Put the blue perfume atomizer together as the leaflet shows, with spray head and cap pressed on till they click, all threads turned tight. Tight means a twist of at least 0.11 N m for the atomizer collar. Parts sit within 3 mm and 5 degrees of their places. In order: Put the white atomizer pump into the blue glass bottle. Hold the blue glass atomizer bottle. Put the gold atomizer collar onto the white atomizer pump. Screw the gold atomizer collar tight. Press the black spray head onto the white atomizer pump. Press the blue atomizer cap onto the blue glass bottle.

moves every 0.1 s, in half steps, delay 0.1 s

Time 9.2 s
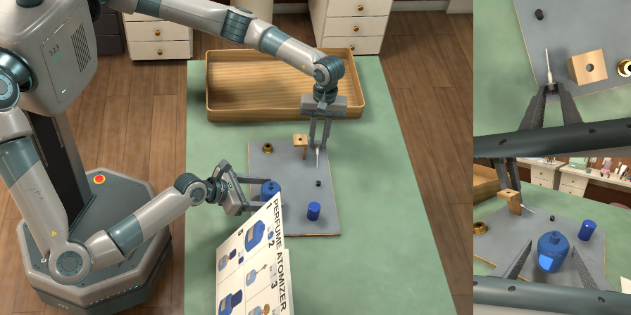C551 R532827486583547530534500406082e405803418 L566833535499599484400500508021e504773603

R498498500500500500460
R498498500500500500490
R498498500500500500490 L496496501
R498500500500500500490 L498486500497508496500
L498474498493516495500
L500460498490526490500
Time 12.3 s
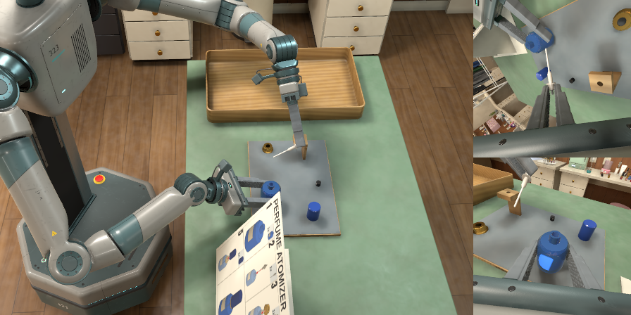C551 R532827486583547530534500406055e405803418 L549802508522569431518567572011e497780627

L476478470493526463500
L476478470493526463500
L476476470493524463500
L476478470495522460500
L476478470495522460500
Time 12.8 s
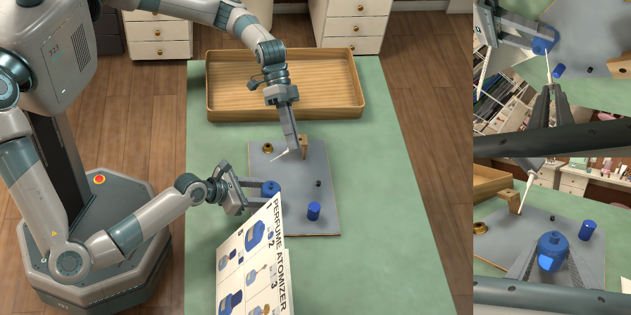C551 R532827486583547530534500406055e405803418 L544798501525558423550560562011e496782628

L476478470495522460500
L476478470494520458500
L474478470494518458500
L474478470496518458500
L474480470496518458500
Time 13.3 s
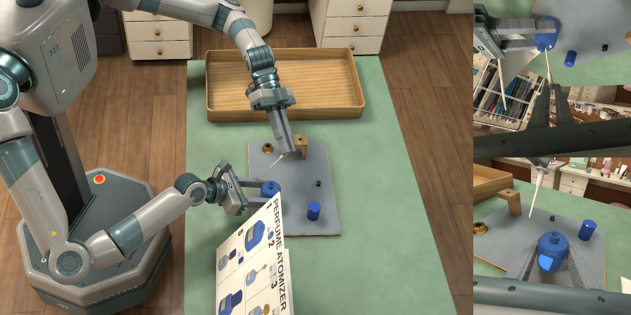C551 R532827486583547530534500406055e405803418 L539793494529546416576542550011e495785628

L474486468496516458500
L471492465496514458500
L469500463496514458500
L467504463497512460500
L472506471498508468500
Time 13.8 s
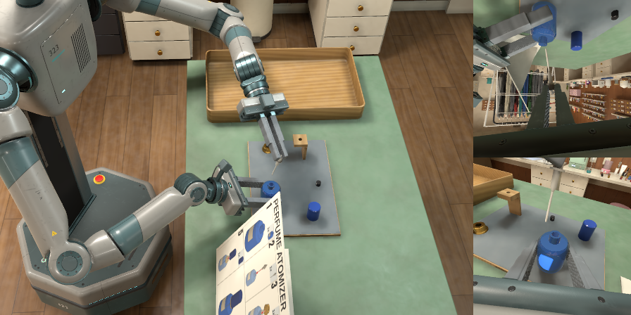C551 R532827486583547530534500406055e405803418 L533791486532534412591515538011e493788626

L480504481498506478500
L490500490
hold
L498500498500500498500
hold
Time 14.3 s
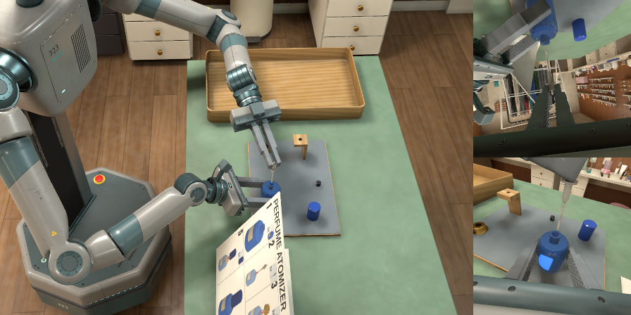C551 R532827486583547530534500406055e405803418 L529792482533528410594500534011e491792624

hold
L497518505500500498500
L496538509498500498500
L496560509
L497568505498500498500
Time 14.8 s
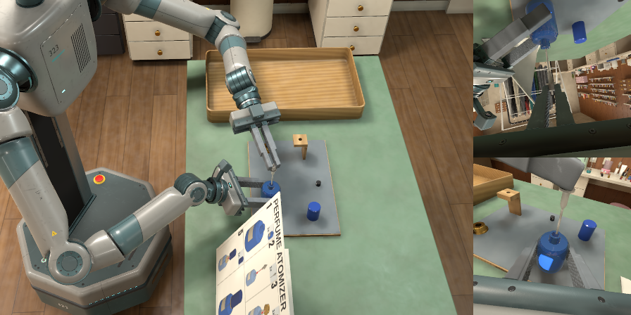C551 R532827486583547530534500406055e405803418 L529795483533527410594499534011e490794625

L498564500
L498554500
L498540500
L498532500
L498518500
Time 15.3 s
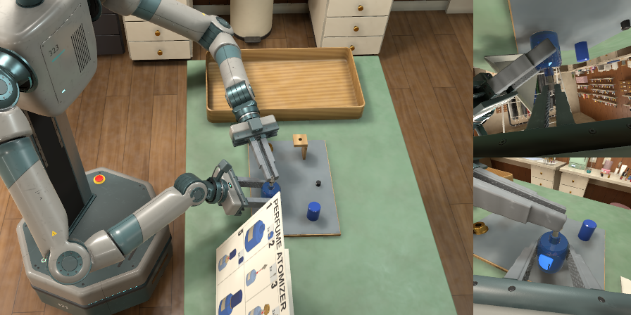C551 R532827486583547530534500406055e405803418 L529809483533526409594499534011e485800626

hold
hold
hold
L498498500500500500533
hold
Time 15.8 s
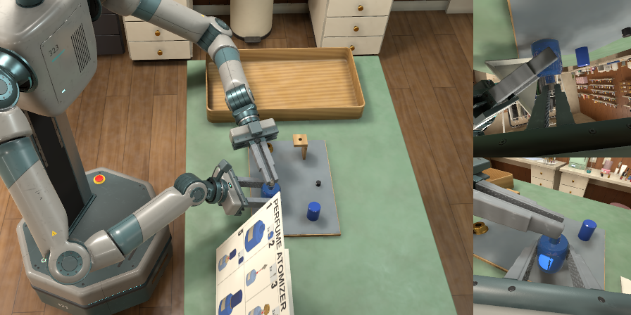C551 R532827486583547530534500406055e405803418 L529811483533526409594499534011e484801626

hold
hold
L498494502
L494478511505498507500
L490458522511496514500
L490452536518494523500
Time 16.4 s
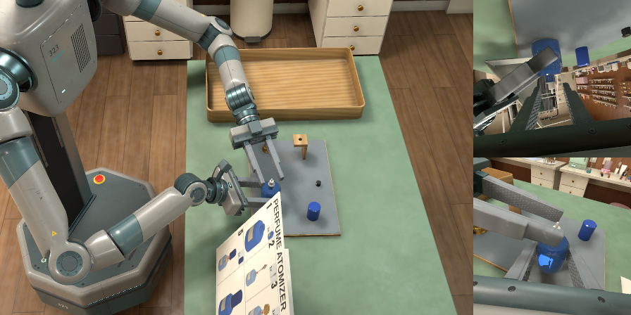C551 R532827486583547530534500406055e405803418 L529810484533527410594500534044e485801626

L490462545524492530500
L495486548529490533500
L498506545529488535500
L500518545529488535500
L500520547529486533500e525462491
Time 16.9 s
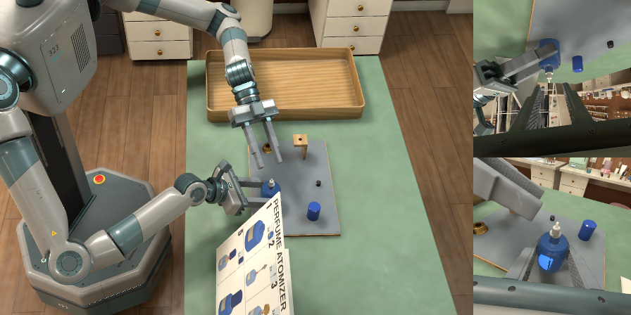C551 R532827486583547530534500406055e405803418 L528804492531547417590512541044e492789629

L501520549530484533500e524464485
L500520547530484531500
L500520547530482531500
L499520549532482531500
L499520549532480529500
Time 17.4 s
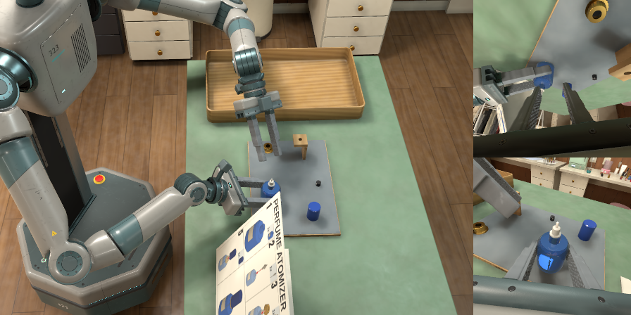C551 R532827486583547530534500406055e405803418 L528809503524573436579524557044e497780628

L501518549533478526500
L501518549533478524500
L499516551533478524500
L499516551533476524500
L499514551533476522500
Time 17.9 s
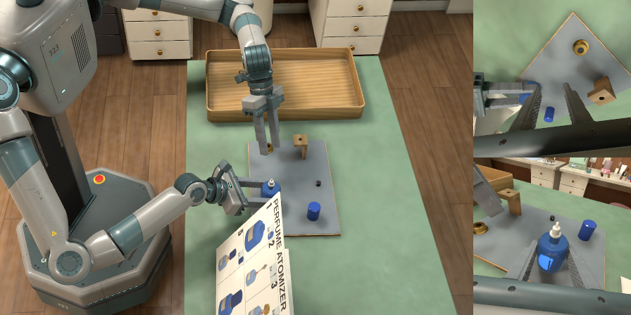C551 R532827486583547530534500406055e405803418 L529814514515590459563523575044e501773623

L499518551534474520500
L500520553536474518500
L500526553536476518500
L502528553533476516500
L500526543526482511500
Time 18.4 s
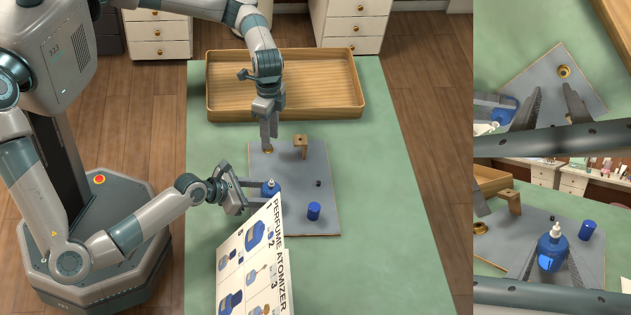C551 R532827486583547530534500406055e405803418 L529819526506599486543510590044e505769616

L498520533520486507500
L499510518
hold
hold
L498498500
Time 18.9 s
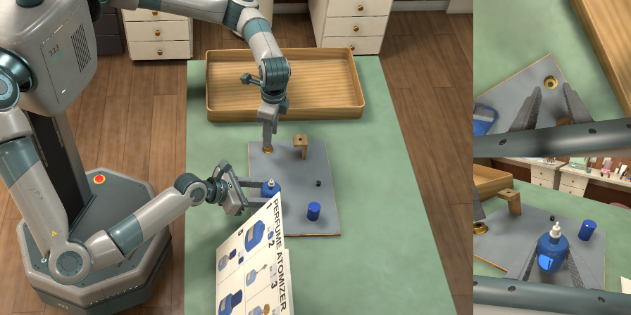C551 R532827486583547530534500406055e405803418 L529823533501600500534500594044e505768613

hold
L498500500
L494510499
L489524498
L489536498
L494544499
L498538498
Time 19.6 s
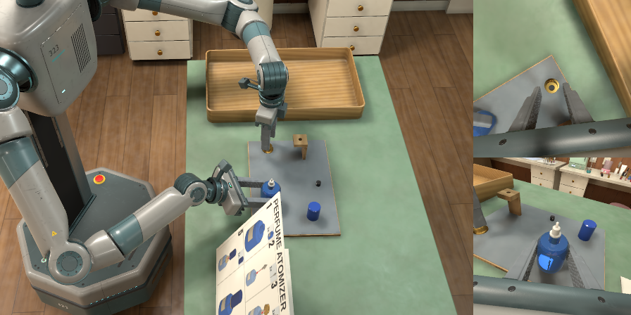C551 R532827486583547530534500406055e405803418 L528828532501600500534499594044e504770613

L500528500
L498514500
hold
L498500500
L498498500500502500476
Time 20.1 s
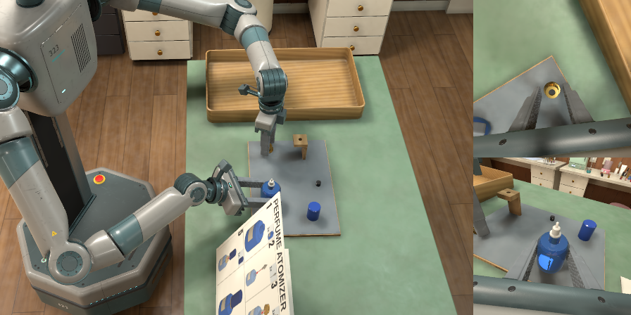C551 R532827486583547530534500406055e405803418 L528833532501600500534500594044e503773613

hold
hold
hold
L498494500500498500500
L498474500500492500490
L499446496500484500500
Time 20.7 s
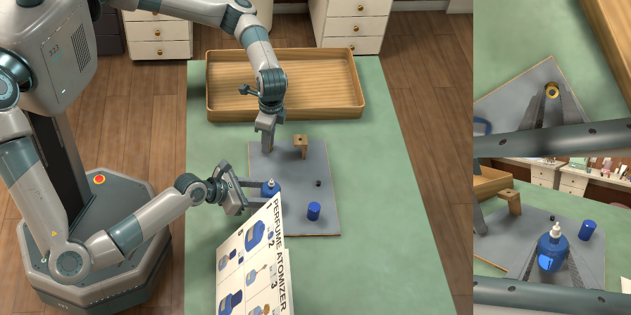C551 R532827486583547530534500406055e405803418 L528833532500600500534500594026e504773613

L499418484500474500500
L498406466500466500500e526428465
L499416437500460502500e528420440
L500434413500456500500e521434417
L499450396500454500500
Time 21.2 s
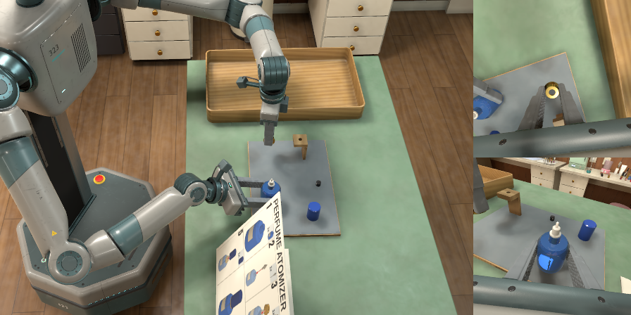C551 R532827486583547530534500406055e405803418 L528816525500600500511500599026e507762608

L498458391500454500500e504464389
L500458390498454498500e502450390
L500460390498456498500
L500470390498458498500
L499484392498460498500
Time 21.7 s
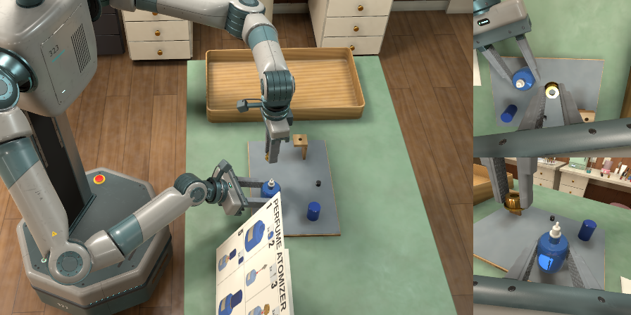C551 R532827486583547530534500406055e405803418 L528806500499600501476499597026e509751584

L498498413500470498500
L499508439500480498500
L499508470
L500504490498496498500
hold
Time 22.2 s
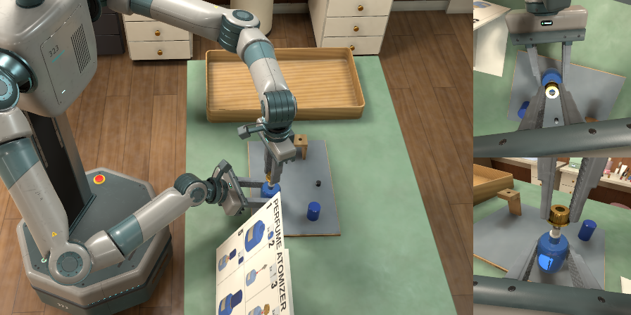C551 R532827486583547530534500406055e405803419 L528807484500600501459499591026e505749565

hold
L498498502
L498500502
L496510503
L496520503
L496526503
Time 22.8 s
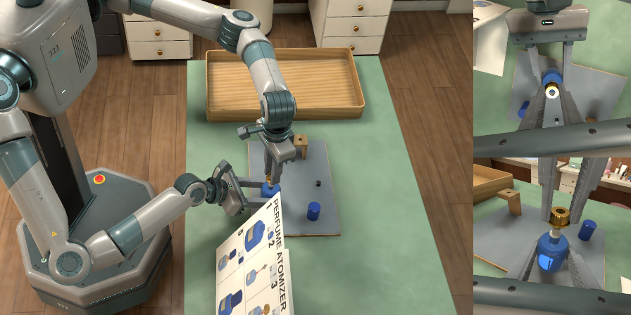C551 R532827486583547530534500406055e405803418 L528808484500600500458500591026e505749566

L496524503
L498518502
L498512502
L498506502
L498504500
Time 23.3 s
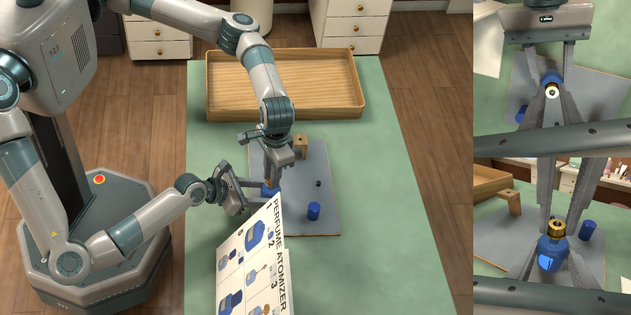C551 R532827486583547530534500406055e405803418 L528813484500600500458500591026e504752566

hold
hold
L498500502
hold
L498502502
L498504502
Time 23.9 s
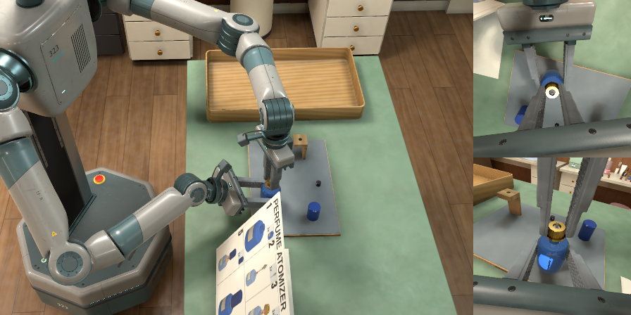C551 R532827486583547530534500406055e405803418 L528813484500600500458500591026e504752566

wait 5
L498500502
L499500504
hold
hold
L499500504502544500500
L499500504502588500500
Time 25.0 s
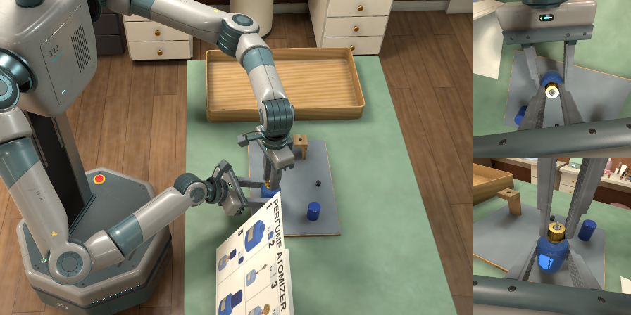C551 R532827486583547530534500406055e405803418 L528814484500600500459500591026e504753566

L499500504500618500500
L498500502500626500500
L500500502502626500500
L500500502502626500500e498494490
L500500502500626500500
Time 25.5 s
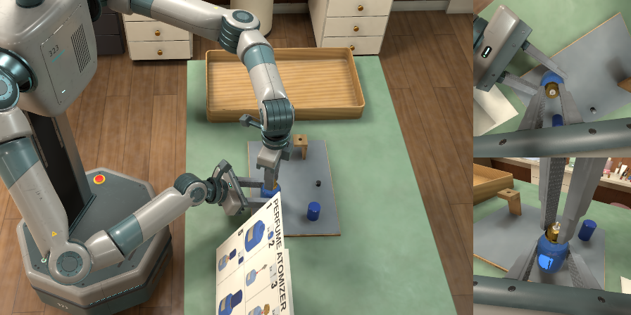C551 R532827486583547530534500406055e405803418 L528814484500600500547500588026e505750566

L500500502500620500510
L498500502500584500508
hold
L498498500500512500500
L500498502500494500500
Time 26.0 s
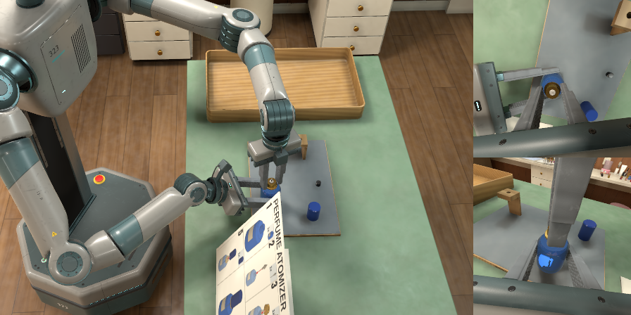C551 R532827486583547530534500406055e405803418 L528815485500600500591500541034e505749567

L498498502500454500500
L498498502500410498500
L498498502500380498500
L498498502500368500500e495516495
L498498502500366500500
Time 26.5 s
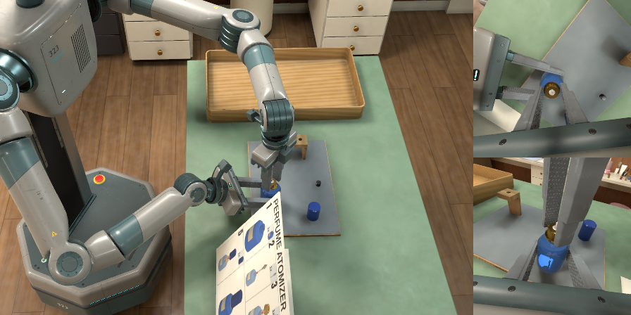C551 R532827486583547530534500406055e405803418 L528814485500600500557500582034e505749567

L498498502500366500500
L498498500500368500500
L498498502500368500500
L498498502500366498500e495520493
L498498502500366498500
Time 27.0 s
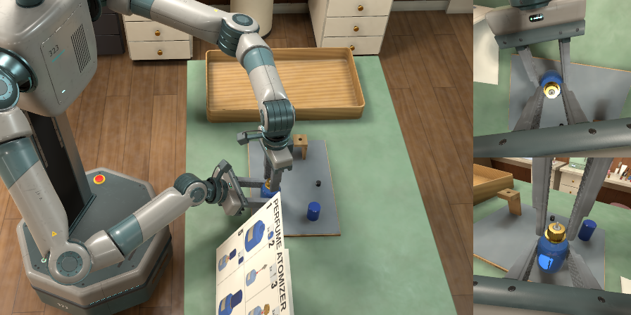C551 R532827486583547530534500406055e405803418 L528814485500600501458499591034e504752566

L498500500500366498500
L498498502500368500500
L498498502500368500500
L498498502500368498500
L498498502500366498500e490526492
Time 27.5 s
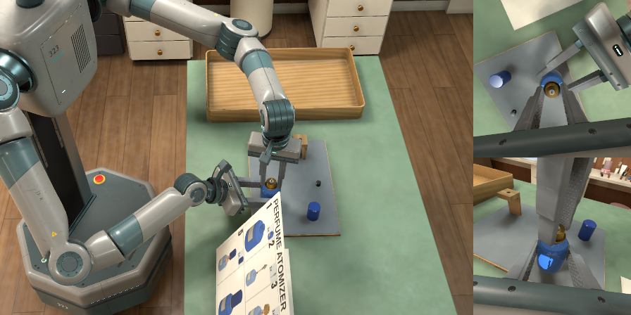C551 R532827486583547530534500406055e405803418 L528814485500600501401500510034e503756565

L498498500500366498500
L498498500498366500500
L498500502500368500500
L498498502500368498500
L498498502500368498500
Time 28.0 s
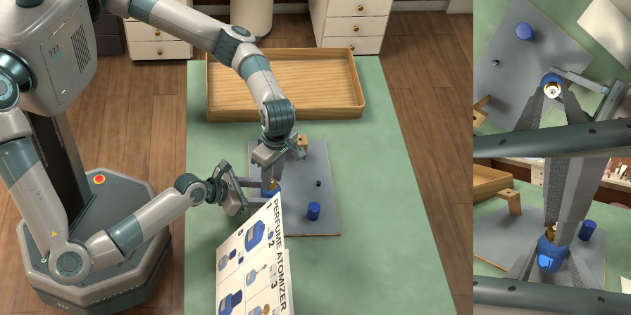C551 R532827486583547530534500406055e405803418 L528814485500600500441500419034e502761564

L498498502500366498500
L498498502500366500500
L498500502500366500500e485528483
L498500502500368500500
L498498500500368500500
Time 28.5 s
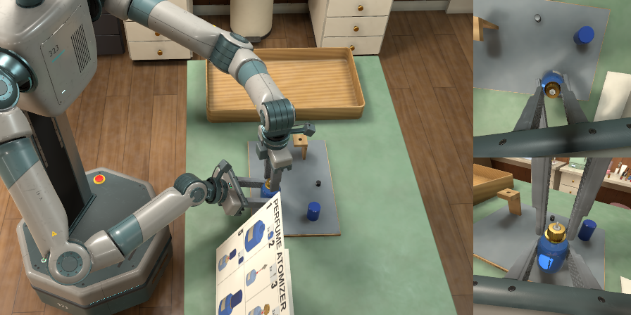C551 R532827486583547530534500406055e405803418 L528814485500600500540500408034e500766563

L498498502502368500500
L498498502502366500500
L498500502500374500500
L498498502500414498500
L498498502500458498500
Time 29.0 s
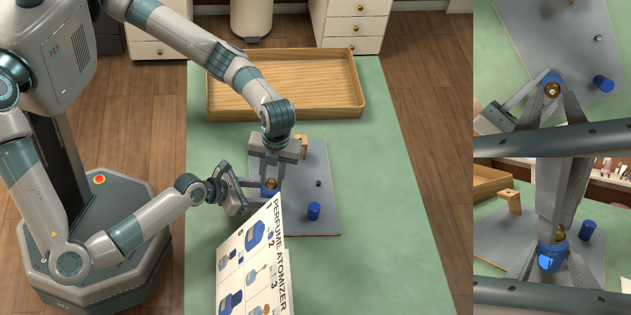C551 R532827486583547530534500406055e405803418 L528814485500600500599500485034e496771559

L498498502
L498498502500498500485
hold
hold
L498498502
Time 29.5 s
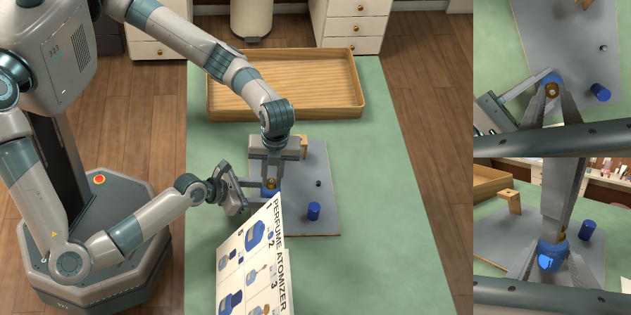C551 R532827485583547530534500406055e405803418 L528814485500600500600500495026e496772559

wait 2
L498498500500546500490e514474508
L498498500500590500500e531442525
L498498502500622500500e538426528
L498498502500628500500
L499498504500628500500
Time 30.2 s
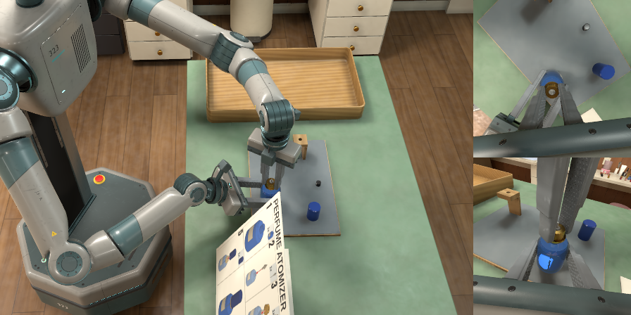C551 R532827485583547530534500406055e405803418 L528815484500600500583500444026e500765563

L498498502500630500500
L498498502500630500500
L498498502500630500500
L499498504500630500500
L499498504500630500500
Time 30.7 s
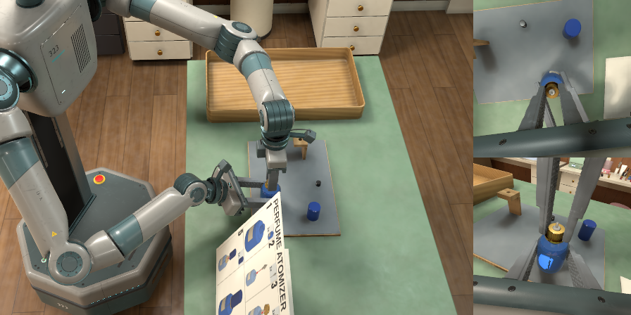C551 R532827485583547530534500406055e405803418 L528815484500600500497500400026e503758565

L499498504502630500500
L499498504502628500500
L499498504502630502500
L499498504500630502500e500492498
L499498504500630500500
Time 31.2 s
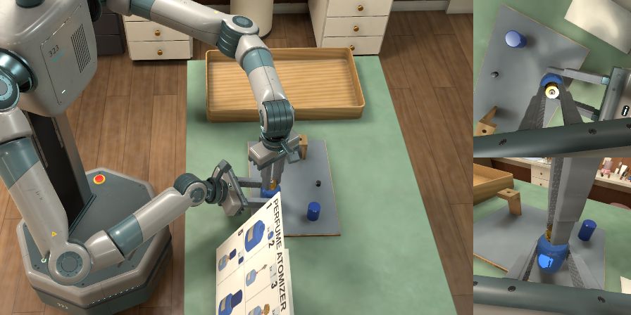C551 R532827486583547530534500406055e405803418 L528815484500600500419500441026e504754566

L499498504500630500500
L499498504500630500500
L499498504502630500500
L499498504502630500500
L499498504502630500500
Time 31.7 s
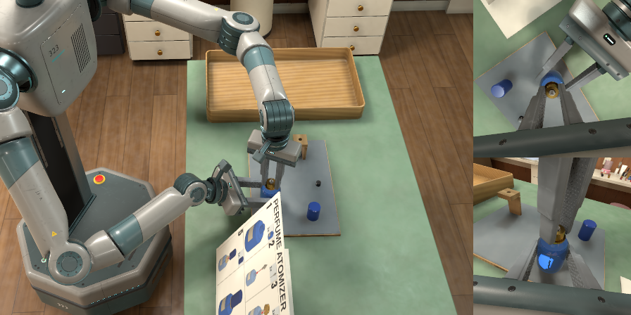C551 R532827486583547530534500406055e405803418 L528815484500600500412500547026e504751566

L499498504500630500500
L499498504500630500500
L499498504502628500500
L498498502502628500500
L498498502502630500500
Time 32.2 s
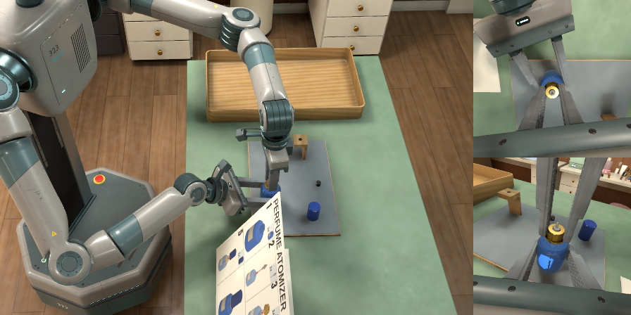C551 R532827486583547530534500406055e405803418 L528815484500600500482500598026e505748567

L498498502502630500500e497500494
L499498504500630500500
L499498504500622500510
L498498502502586500508
hold
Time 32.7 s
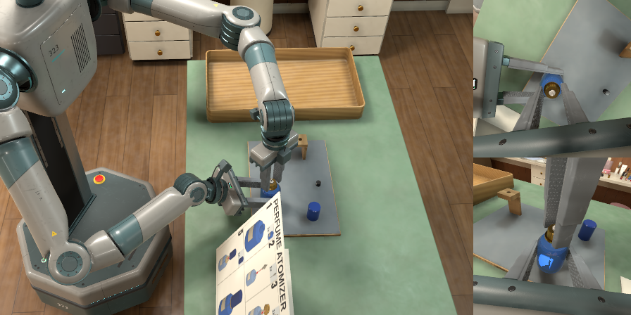C551 R532827486583547530534500406055e405803418 L528815485500600500578500562036e505747567

L498498500500512500500
L500498502500494500500
L500498502500454500500
L498498502500410500500
L498500502500378500500
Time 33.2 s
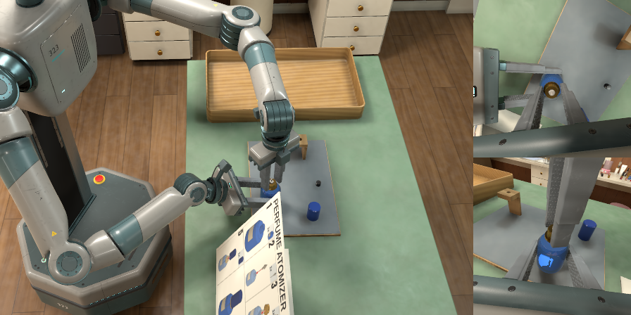C551 R532827486583547530534500406055e405803418 L528815485500600500575500566034e505747566

L498500502500368500500
L498498502500368500500
L498498502500368498500
L498498502500366498500
L498498502500366498500
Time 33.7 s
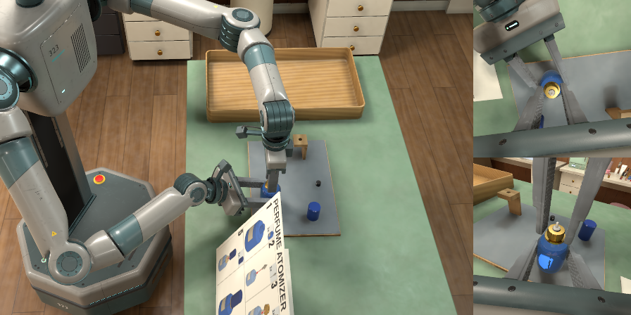C551 R532827486583547530534500406055e405803418 L528815485500600501484499599034e505748566

L498498502498366500500e497520494
L498498500498368500500
L498500502500368500500
L500498502500368498500
L498498502500366498500
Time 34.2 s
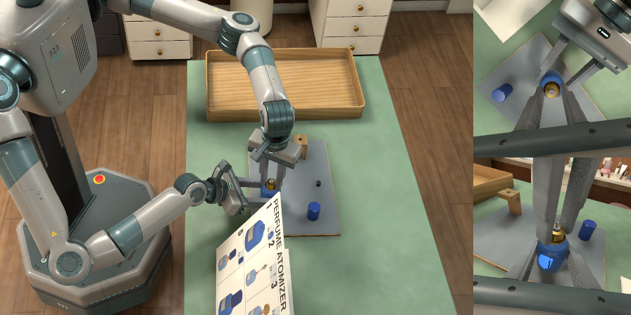C551 R532827486583547530534500406055e405803418 L528815485500600501407500537034e504751566

L498498502500366498500
L498498502500366500500
L498498500500368500500
L498498502500368500500e492522491
L498498502500368498500
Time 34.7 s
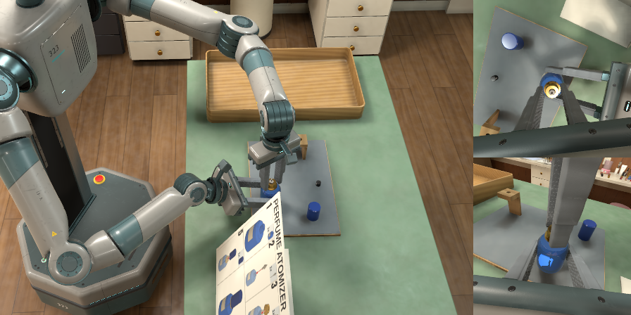C551 R532827486583547530534500406055e405803418 L528815485500600501421500438034e504754566

L498498502500366498500
L498500502500366498500
L498498502500366500500
L498498502500368500500
L498498500500368500500
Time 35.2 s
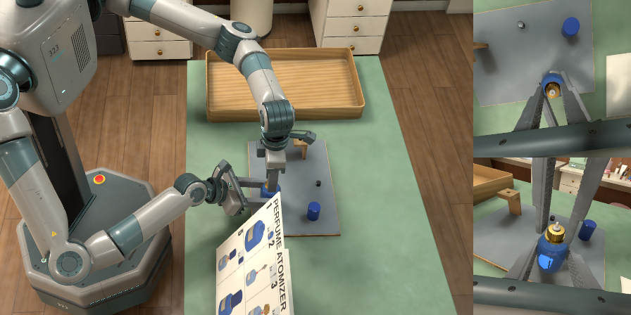C551 R532827486583547530534500406055e405803418 L528815485500600500513500401034e503758565

L498498500500368498500
L498498500500366498500
L498500502500366500500e487528486
L498500502500366500500
L498498502500374500500
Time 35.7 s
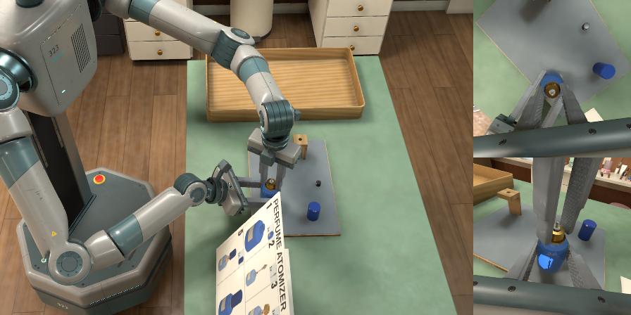C551 R532827486583547530534500406055e405803418 L528815484500600500592500461034e501763564

L498498502500414500500
L498498502500458500500
hold
L498498502500498500486
hold
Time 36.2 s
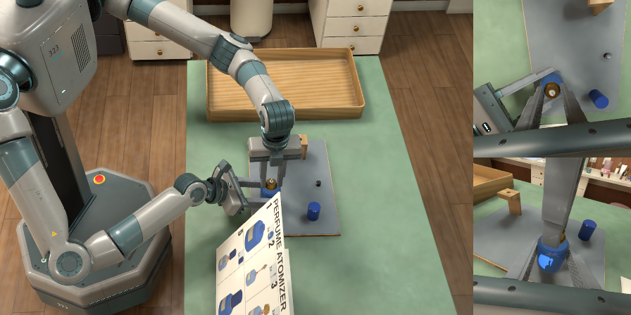C551 R532827486583547530534500406055e405803418 L528815485500600500600500509034e499766562

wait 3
L498498502500500500490
hold
hold
L498498502500546500500
L498498502500592500500
L498498502500626500500
L498498502500632500500
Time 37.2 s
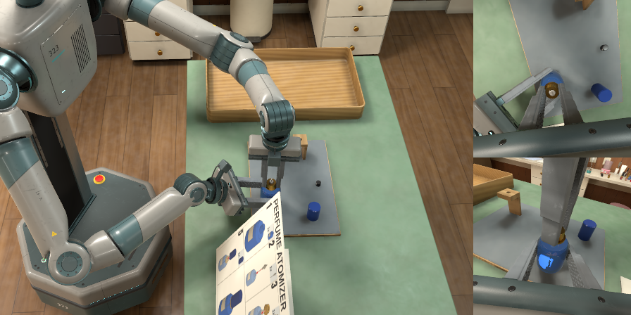C551 R532827486583547530534500406055e405803418 L528815485500600500599500485026e500765563

L498498502500634500500
L498498502500634500500
L498498502500634500500
L496498503500634500500
L496498503500634500500
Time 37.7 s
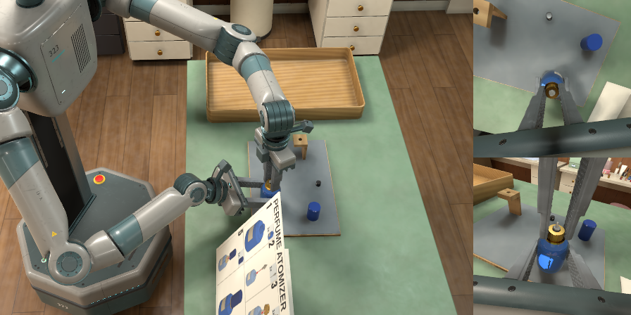C551 R532827486583547530534500406055e405803418 L529815484500600500537500407026e502759565

L496498503502634500500
L496498503502632500500e501488496
L497498505502632502500
L499498504500634502500
L499498504500634502500
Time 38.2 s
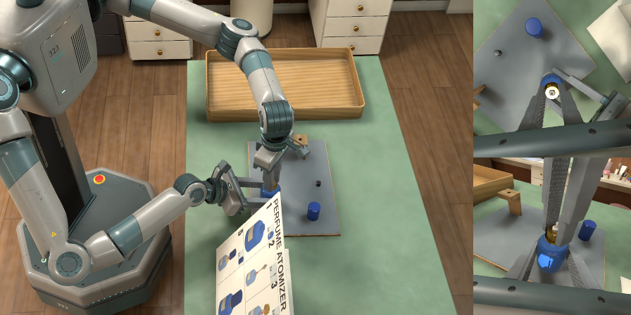C551 R532827486583546530534500406055e405803418 L528815484501600500439500421026e503756566

L499498504500634500500
L499498504500634500500
L499498504500634500500
L499498504502632500500
L499498504502632500500
